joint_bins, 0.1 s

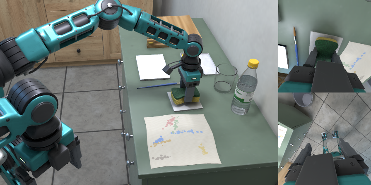R joints 109 3 -87 82 -71 97 -100, 405 63 1046, 0 0 -100, 0 -100 0, 94. L joints -48 109 13 56 123 -68 19, 370 665 857, 0 0 -100, 76 -65 0, 47. Torso joints 144. Camera 754 -111 1571, -47 60 -64, 78 62 1

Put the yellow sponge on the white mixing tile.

128 128 128 128 128 128 128 255 123 129 130 126 131 129 127 227 128
